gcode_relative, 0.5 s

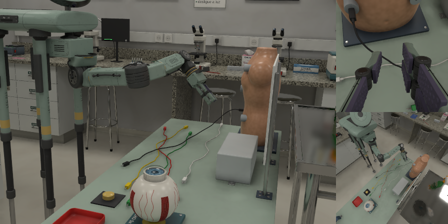R 814 184 928, 68 -15 -71, -21 -98 1, 29. Base. Camera 1152 -1490 1294, -31 92 -25, 95 32 3

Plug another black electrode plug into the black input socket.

G91 G1 X-58.9 Y-86.5 Z-5.9 A-1.8 B-0.6 C-20.2 S29.1
